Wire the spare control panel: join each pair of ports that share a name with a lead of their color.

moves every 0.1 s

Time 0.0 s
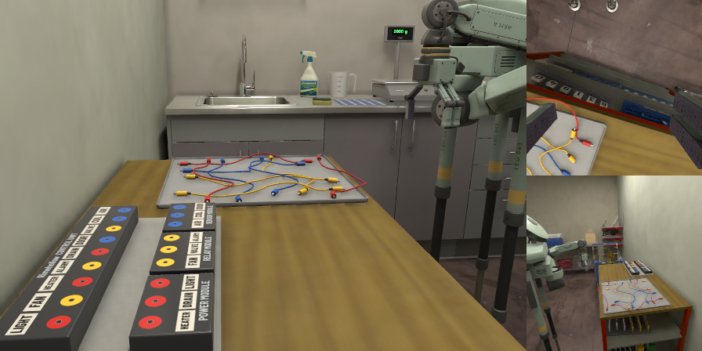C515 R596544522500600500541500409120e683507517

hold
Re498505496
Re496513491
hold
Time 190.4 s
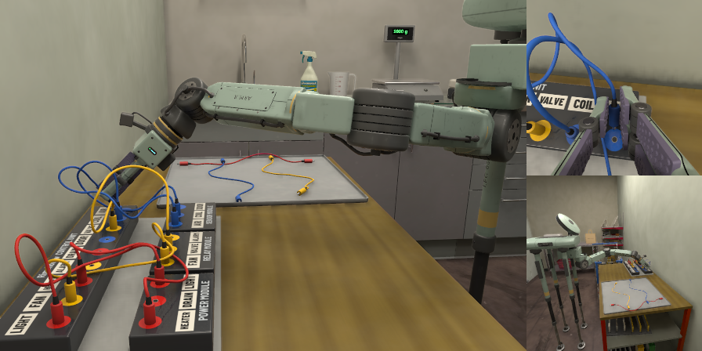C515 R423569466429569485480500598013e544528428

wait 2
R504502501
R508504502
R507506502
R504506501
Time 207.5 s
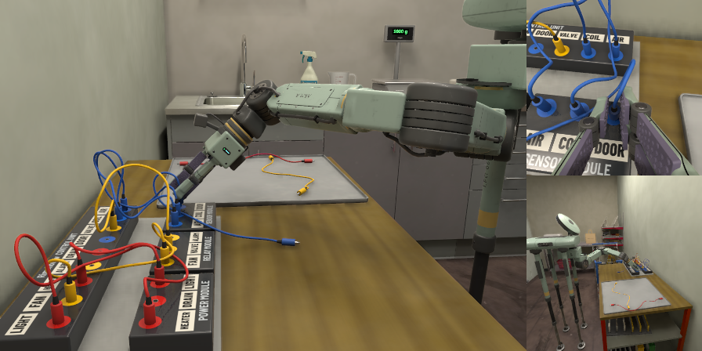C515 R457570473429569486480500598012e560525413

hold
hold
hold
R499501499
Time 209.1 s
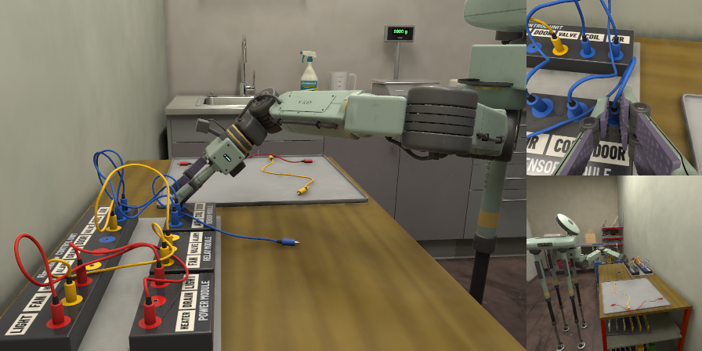C515 R457572472427566486480499598012e560526413

R499502499
R499500499
hold
R500499500
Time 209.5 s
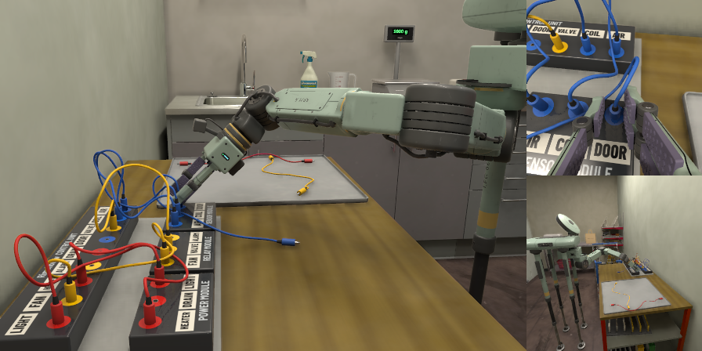C515 R457573472429569486480500598023e560525413

R504494501
R510487502
R519474504
R528464505
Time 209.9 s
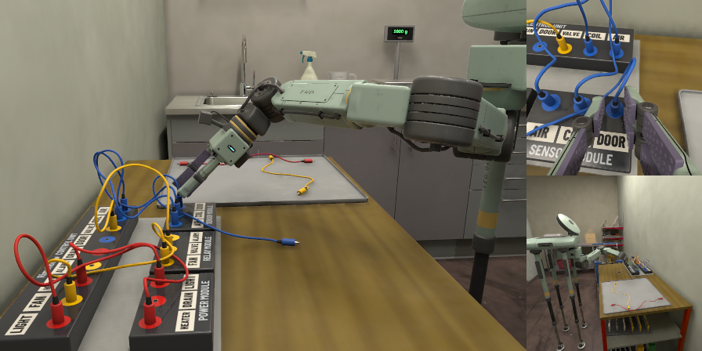C515 R461567473429569486480500598023e562522412

R536461503501501497500
R541465499502503492500
R544479488503506483500
R547494478503509475500
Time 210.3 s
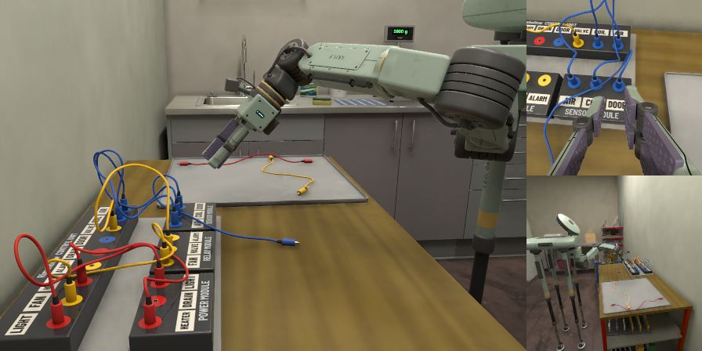C515 R478553472437577490485500599023e573514408

R546507470503511469500
R545517467503512466500
R543526466502512465500
R540533468500511468500
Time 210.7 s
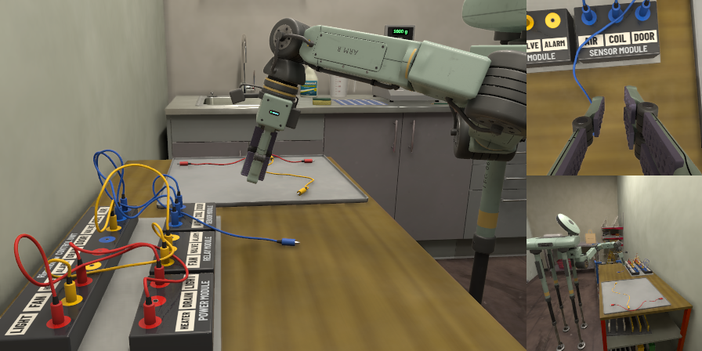C515 R497559459476597500501500600023e581516404

R532541475499509474500
R522544483499506482500
R511536491499503490500
R504524496
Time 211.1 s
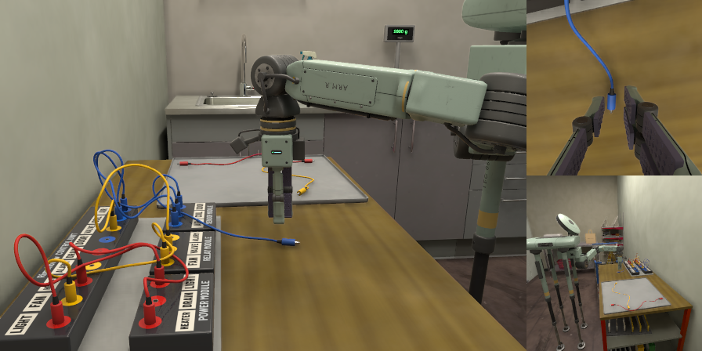C515 R506575451504600500511500599023e580522403

R501512499
hold
hold
hold
R500504499500501499500
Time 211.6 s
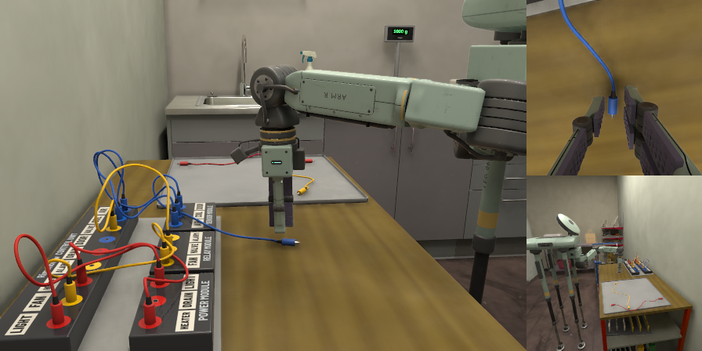C515 R507578450504600499511500599023e580524402

R501509499500502499500e499509498
R501513499500503500500
R501514499
R501512499500501500500
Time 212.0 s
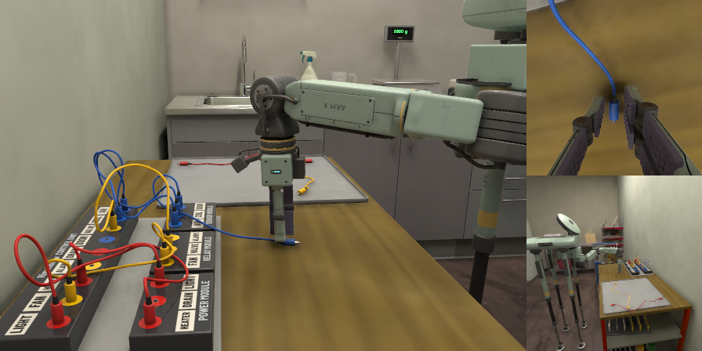C515 R507583450505600499514500599023e580527402

R500509500500501500500
R500505500
hold
hold
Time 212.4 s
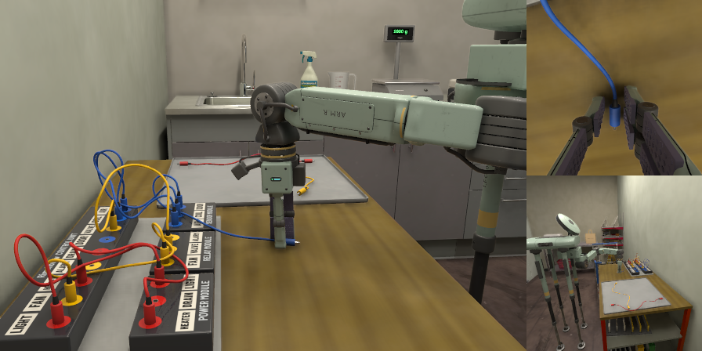C515 R507586450505600499515500599023e580528401

R500500500500500500489
hold
hold
hold
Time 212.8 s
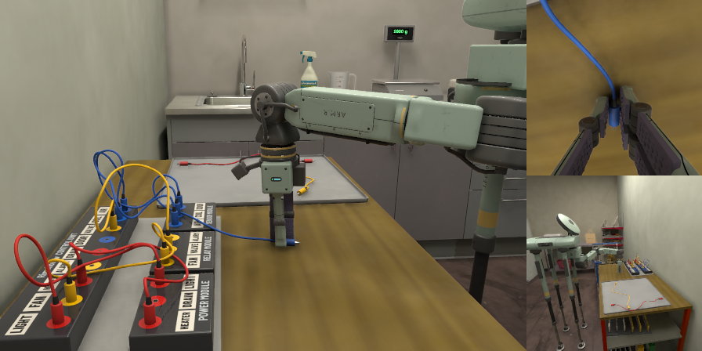C515 R507586450505600499515500599013e580528401

R500500500500500500497
hold
hold
R498493500500500501496
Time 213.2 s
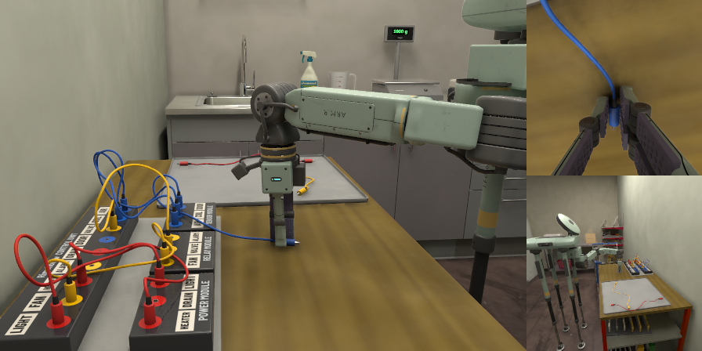C515 R507585450505600499515500599012e580528401

R496484499500499502509
R492468498501498504500
R487455497501497506500
R480445495501497508500
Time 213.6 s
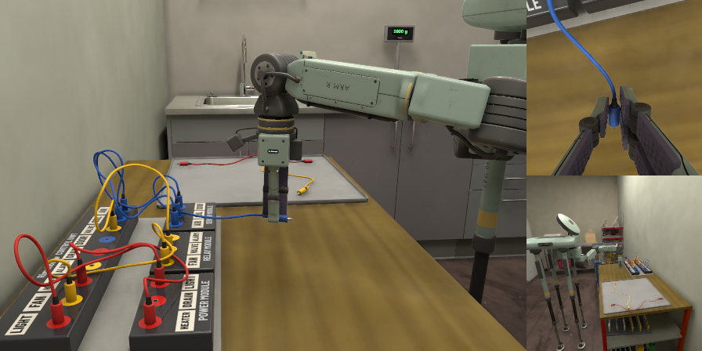C515 R503570449498600500512500599013e581523402

R473445493501496511500
R463449490501495514500
R455456487501495517500
R447465484501495520500
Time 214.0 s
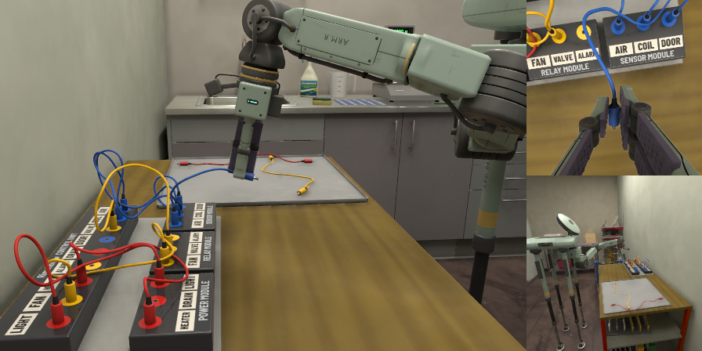C515 R486550444477597502505500600013e579516405

R443474483500494522500
R440479482499494523500
R439482482499494523500
R439487481499495523500
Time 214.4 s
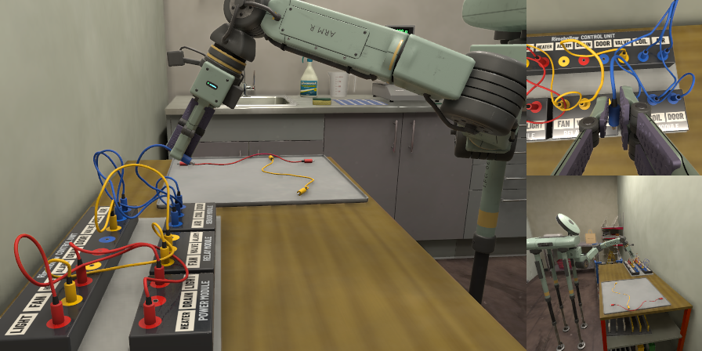C515 R461541437448585498497500600013e574516407

R442494482499495522500
R451508485498495518500
R462524489498496514500
R476541493499498509500
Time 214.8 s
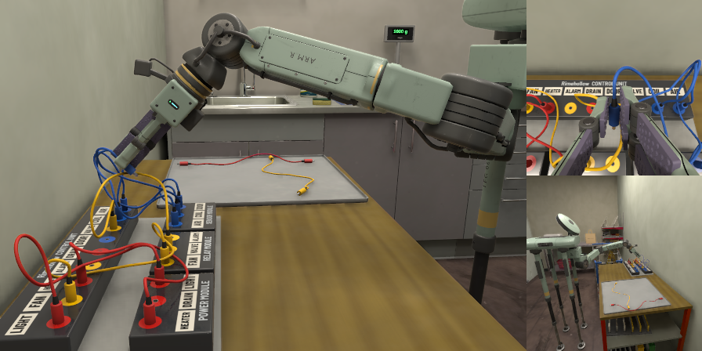C515 R442546432430572493491500600013e568523408

R486551497
R489553499500500502500
R487546500
R480532499
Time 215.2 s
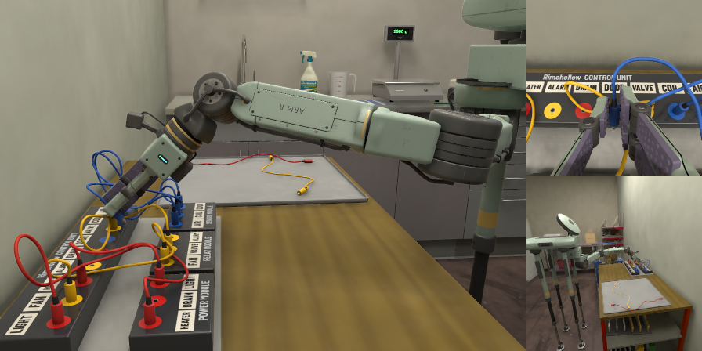C515 R437566431429570494491500600013e566534407

R474518497
R475507497
R480503498
R489501499
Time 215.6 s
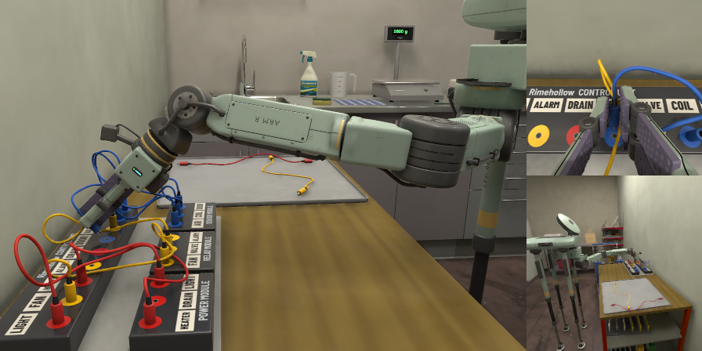C515 R427569430429570494491500600013e558537412

hold
hold
R500500500
hold
R504502501
